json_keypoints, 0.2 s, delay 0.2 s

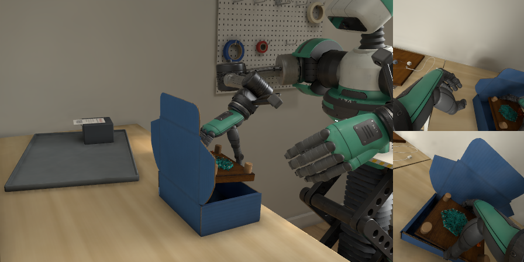R 575 12 113, 12 6 -99, 99 -3 11, 96, tips 15 -17 120, 21 112 120, 4 111 123, -12 111 120, -28 104 102. L 570 279 221, 23 -78 -59, -96 -29 0, 30, tips 15 -25 125, 21 -69 125, 4 -69 125, -12 -70 122, -27 -72 109. Base. Camera 1033 746 430, -46 -85 -26, -88 48 1
{"right": {"points": [561.2, 4.7, 231.7, 517.5, 13.9, 106.1, 632.6, 10.1, 119.3], "thumb": [15.4, -17.2, 120.3], "index": [21.0, 112.4, 120.3], "middle": [4.4, 111.4, 123.3], "ring": [-12.3, 111.1, 119.6], "little": [-28.4, 104.4, 102.2]}, "left": {"points": [542.6, 371.8, 291.2, 546.3, 271.7, 220.7, 594.0, 285.9, 220.5], "thumb": [15.0, -24.5, 124.5], "index": [21.0, -69.3, 125.4], "middle": [4.1, -69.3, 124.9], "ring": [-12.4, -69.7, 121.6], "little": [-27.4, -71.7, 109.4]}, "base": [0.0, 0.0, 0.000]}

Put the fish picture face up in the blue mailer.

{"right": {"points": [566.8, 5.2, 225.7, 523.9, 14.8, 99.9, 639.0, 10.9, 113.9], "thumb": [12.7, -7.6, 122.4], "index": [20.8, 103.0, 123.6], "middle": [5.0, 102.9, 124.9], "ring": [-11.3, 103.1, 121.7], "little": [-28.4, 104.6, 102.5]}, "left": {"points": [542.2, 371.7, 291.8, 545.7, 271.5, 221.3, 593.6, 285.8, 221.2], "thumb": [15.2, -24.5, 124.5], "index": [20.9, -69.3, 125.1], "middle": [4.1, -69.0, 125.4], "ring": [-12.5, -70.2, 121.7], "little": [-27.3, -71.5, 109.4]}, "base": [0.1, 0.0, 0.000]}
